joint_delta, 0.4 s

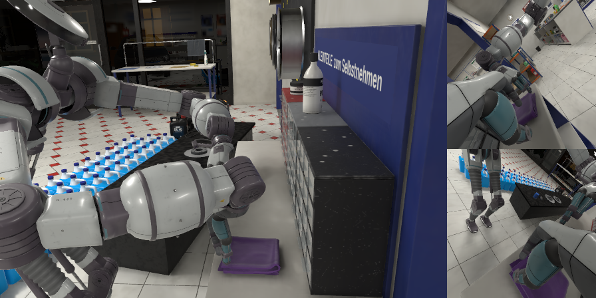R joints 87 58 -65 93 106 -88 -86, 659 -324 883, 5 -8 -100, -45 89 -10, 13, tips 22 34 153, 23 81 155, 8 54 93. L joints 98 38 -84 110 87 -33 -27, 645 -114 943, 19 -34 -92, 0 94 -34, 31, tips 22 -22 153, 22 -94 154, 8 -54 93. Torso joints 443. Camera 764 -1116 1422, -11 95 -31, 99 10 -5

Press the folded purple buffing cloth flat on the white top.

R491499498499495507497501t500500500i500500500m500500500 L500500500500500500500499t500500500i500501500m500500500
